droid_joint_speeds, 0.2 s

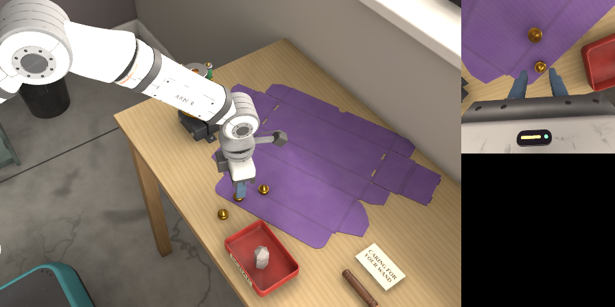R joints 22 53 81 0 46 0, 652 -238 51, 1 0 -100, -37 -93 0, 38. Torso joints 482. Camera 292 -730 926, 36 51 -78, 82 -58 -1

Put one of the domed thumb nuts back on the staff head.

[0.01, 0.02, 0.00, 0.00, -0.02, -0.01, 0.66, 0.000]
